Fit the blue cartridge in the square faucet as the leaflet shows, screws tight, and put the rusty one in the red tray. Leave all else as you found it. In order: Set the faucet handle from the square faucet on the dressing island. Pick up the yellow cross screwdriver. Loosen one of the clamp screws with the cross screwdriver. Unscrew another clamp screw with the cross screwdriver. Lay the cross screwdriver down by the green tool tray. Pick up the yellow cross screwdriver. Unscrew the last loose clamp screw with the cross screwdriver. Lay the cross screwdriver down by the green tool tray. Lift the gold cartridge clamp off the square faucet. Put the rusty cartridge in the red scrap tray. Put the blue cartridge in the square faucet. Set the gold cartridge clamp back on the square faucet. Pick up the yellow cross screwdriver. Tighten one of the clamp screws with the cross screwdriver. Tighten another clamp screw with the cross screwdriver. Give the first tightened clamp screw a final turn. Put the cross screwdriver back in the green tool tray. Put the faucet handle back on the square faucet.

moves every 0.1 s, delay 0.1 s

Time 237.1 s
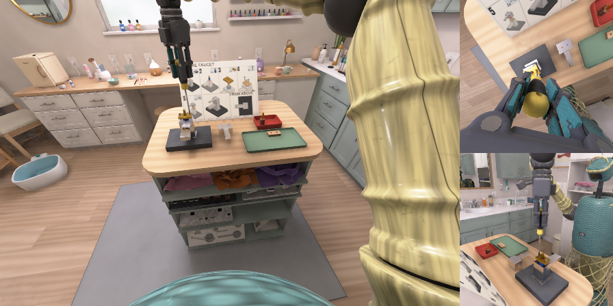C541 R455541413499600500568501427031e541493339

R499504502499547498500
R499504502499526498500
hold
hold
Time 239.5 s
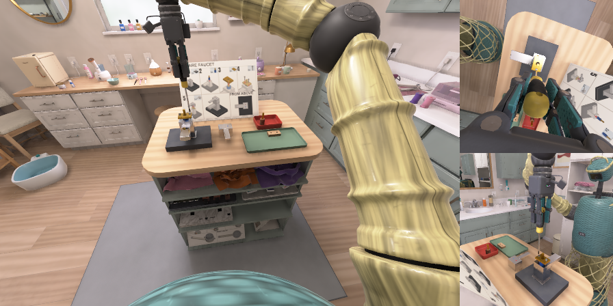C541 R455539413500600500466500594031e547515354

R499502502500447500500
R498503502500446500500
R498502502500447500500
R498501502500447500500
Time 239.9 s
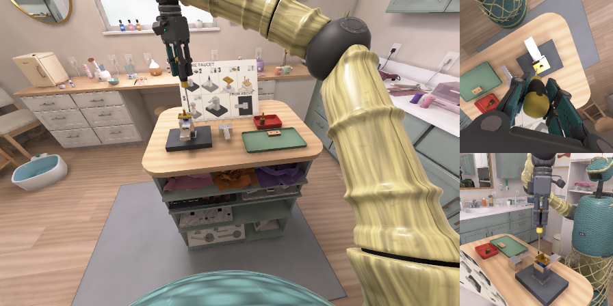C541 R455539412500600500409500542031e547520357

R498502502500450500500
R499502502500459499500e526504501
R499503502500471499500
R498507502500486500500
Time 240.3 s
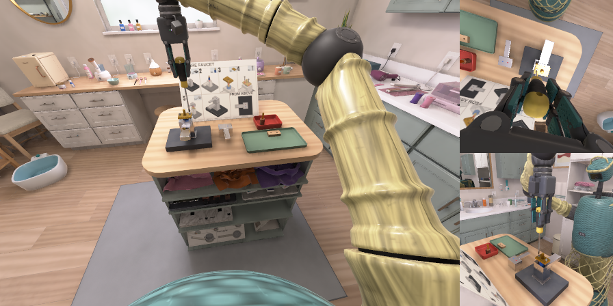C541 R455539412500600500403500477031e546522358

R498510502499500500500
R499507502499516500500
R499505502500530500500
R499504502500543499500
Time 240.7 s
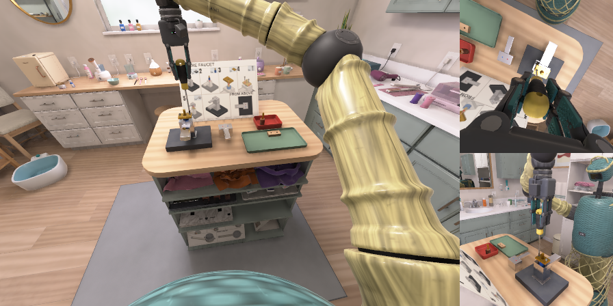C541 R455541412500600500402500479031e547523358

R498504503499551499500
R497504503499553499500
R498504502500553499500
R498504502500554499500
